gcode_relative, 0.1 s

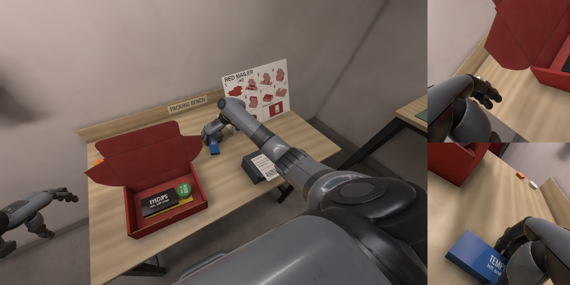R 613 -246 19, 0 0 -100, 26 97 0, 43, tips 17 15 124, 26 74 125, 6 75 125, -15 74 121. L 433 320 152, 0 1 -100, -90 43 0, 82, tips 16 2 123, 28 -95 125, 6 -96 125, -17 -96 121. Base. Head -24 50. Camera 121 -31 652, 59 -26 -77, -41 -91 0

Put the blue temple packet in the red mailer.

T1 G91 G1 X0.0 Y0.0 Z0.0 A0.0 B0.0 C0.0 S42.6
T1 M100 (middle) 0.0 1.8 0.1
T1 M100 (ring) 0.1 3.8 -1.0
